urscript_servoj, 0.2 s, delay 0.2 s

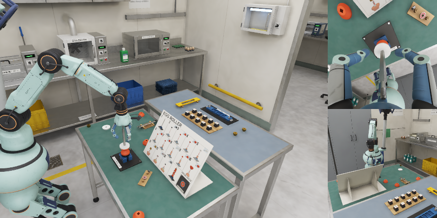R joints 29 28 93 5 51 117, 453 -257 175, 1 -1 -100, -86 -52 0, 67, tips 0 -41 147, 36 20 146, -36 21 147. Torso joints 262. Base. Camera 78 -1210 902, 49 73 -48, 83 -55 1
servoj([0.5050, 0.4848, 1.6188, 0.0861, 0.8944, 2.0459])
rq_move(135)
set_thumb([0.000, -0.041, 0.147])
set_index([0.036, 0.020, 0.146])
set_middle([-0.036, 0.021, 0.147])
set_torso([0.262])
set_base([0.000, 0.000, 0.0000])

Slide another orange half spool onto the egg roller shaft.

servoj([0.5127, 0.3886, 1.5518, 0.0756, 1.0510, 2.0552])
set_thumb([0.000, -0.042, 0.146])
set_index([0.035, 0.021, 0.146])
